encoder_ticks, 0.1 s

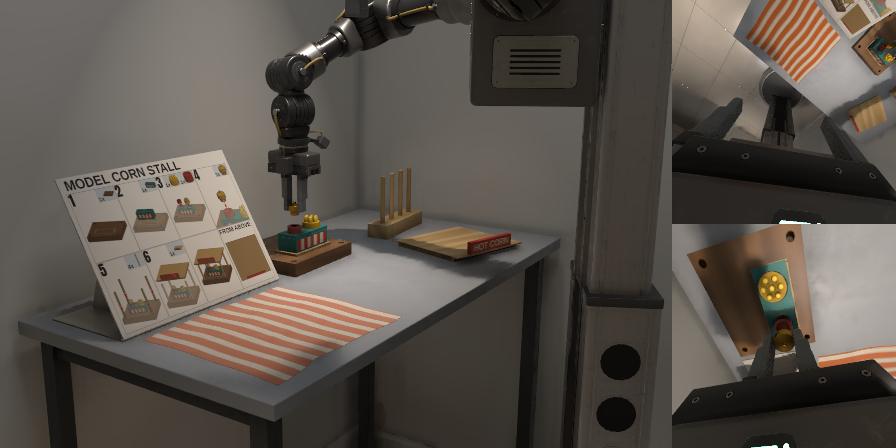R joints 80 44 -109 91 -64 -8 72, 502 -354 136, 0 0 -100, -90 43 0, 26. L joints 134 12 -85 129 -70 41 -143, 312 57 545, 0 0 -100, 0 -100 0, 110. Torso joints 904. Base. Camera 144 1375 519, 15 -96 -23, -99 -15 0
2954,2547,806,3087,1320,1956,2871,26,3569,2183,1086,3515,1254,2516,420,110,904,0,0,2048

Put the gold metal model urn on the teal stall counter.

2949,2545,805,3078,1326,1954,2865,16,3569,2182,1087,3514,1254,2516,421,110,904,0,0,2048
